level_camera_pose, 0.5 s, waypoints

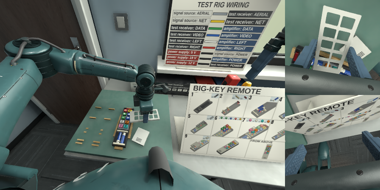R 346 148 228, -1 100 1, 99 1 -12, 110. L 9 396 290, 0 100 0, 11 0 -99, 58. Base. Camera 494, 0 68 73, 100 0 0
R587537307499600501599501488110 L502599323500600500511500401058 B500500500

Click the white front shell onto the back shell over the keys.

L490600325500600500427500432049
